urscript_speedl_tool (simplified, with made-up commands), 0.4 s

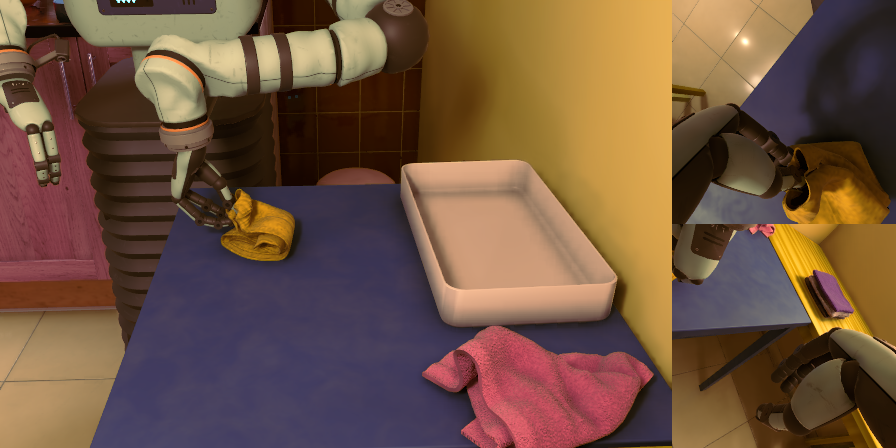R -367 349 791, 0 100 -1, 52 -1 -85, 22, tips 13 22 105, 18 57 106, 4 57 105. L -147 424 810, 67 74 -1, 74 -67 -1, 0, tips 13 -30 105, 18 -43 106, 4 -42 105. Base. Camera 1271, 0 48 88, 100 1 0

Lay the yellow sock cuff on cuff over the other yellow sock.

right: speedl(in_tool([0.000, 0.000, 0.000, 0.00, 0.00, 0.00]), a=5)
right: rq_move(184)
right: set_thumb([0.000, 0.000, 0.000])
right: set_index([0.000, 0.000, 0.000])
right: set_middle([0.000, 0.000, 0.000])
left: speedl(in_tool([0.000, 0.000, 0.000, 0.00, 0.00, 0.00]), a=5)
left: rq_move(103)
left: set_thumb([-0.009, 0.132, 0.034])
left: set_index([0.005, -0.114, 0.020])
left: set_middle([-0.001, -0.078, 0.010])
set_base([0.000, 0.000, 0.000])
